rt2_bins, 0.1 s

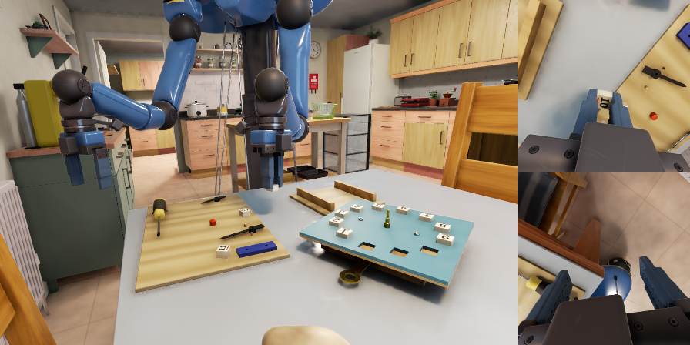R 590 -148 103, 0 0 -100, 0 -100 0, 94. L 425 265 87, 10 2 -100, 93 -36 9, 20. Base. Camera 1005 506 267, -88 -42 -24, -42 91 -5

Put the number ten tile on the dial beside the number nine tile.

0 128 128 128 128 128 128 0 136 146 128 129 130 129 255 128 128 128
